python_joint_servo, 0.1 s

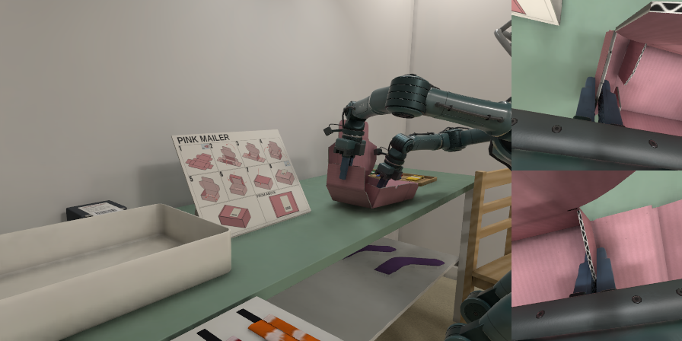R joints 74 22 -84 96 54 -85 81, 517 -46 18, 38 0 -92, -12 -99 -5, 3. L joints 109 42 -110 92 96 -78 43, 527 225 119, 14 4 -99, -10 -99 -5, 6. Torso joints 312. Base. Camera 1 1288 331, 64 -75 -17, -76 -65 0
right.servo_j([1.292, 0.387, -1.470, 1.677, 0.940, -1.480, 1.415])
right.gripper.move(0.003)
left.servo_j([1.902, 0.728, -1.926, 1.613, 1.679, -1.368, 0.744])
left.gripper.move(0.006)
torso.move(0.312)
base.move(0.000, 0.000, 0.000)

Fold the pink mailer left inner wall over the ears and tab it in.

right.servo_j([1.289, 0.344, -1.499, 1.638, 0.928, -1.496, 1.411])
right.gripper.move(0.000)
left.servo_j([1.946, 0.586, -1.978, 1.623, 1.656, -1.402, 0.855])
left.gripper.move(0.005)
torso.move(0.310)
base.move(0.000, 0.000, -0.002)
